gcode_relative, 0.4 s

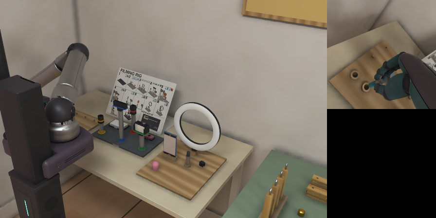R 309 482 839, 0 0 -100, 95 32 0, 6, tips 15 35 125, 24 55 125, 6 57 126, -10 43 56, -22 42 51. Base. Camera -679 -1016 1781, 72 50 -47, 58 -81 2

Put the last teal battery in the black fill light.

G91 G1 X6.3 Y-19.1 Z62.3 A0.0 B0.0 C-0.5 S0.0
